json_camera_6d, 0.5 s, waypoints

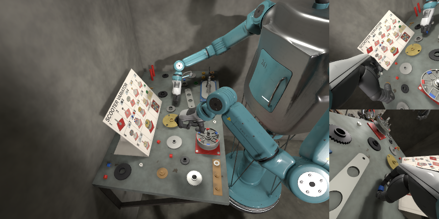R 80 -57 1121, -1 71 71, -19 69 -70, 12, tips 15 28 124, 15 66 125, 6 44 74. L 101 81 675, 12 72 69, 90 21 -38, 26, tips 16 -18 107, 16 -75 107, 6 -44 74. Base. Camera 757, -12 -72 -69
{"right": {"position": [0.080, -0.057, 1.121], "rotation": [0.982, 0.139, -0.124, -0.186, 0.691, -0.698], "gripper": 0.012, "thumb": [0.015, 0.028, 0.124], "index": [0.015, 0.066, 0.125], "middle": [0.006, 0.044, 0.074]}, "left": {"position": [0.101, 0.081, 0.675], "rotation": [0.414, -0.666, 0.621, 0.902, 0.208, -0.378], "gripper": 0.026, "thumb": [0.016, -0.018, 0.107], "index": [0.016, -0.075, 0.107], "middle": [0.006, -0.044, 0.074]}, "base": [0.000, 0.000, 0.000]}

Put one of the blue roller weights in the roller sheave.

{"right": {"position": [0.080, -0.058, 1.121], "rotation": [0.982, 0.139, -0.124, -0.186, 0.692, -0.698], "gripper": 0.000, "thumb": [0.015, 0.037, 0.124], "index": [0.015, 0.059, 0.125], "middle": [0.006, 0.044, 0.074]}, "left": {"position": [0.101, 0.081, 0.676], "rotation": [0.414, -0.666, 0.621, 0.902, 0.208, -0.378], "gripper": 0.026, "thumb": [0.016, -0.018, 0.107], "index": [0.016, -0.075, 0.107], "middle": [0.006, -0.044, 0.074]}, "base": [0.000, 0.000, 0.000]}
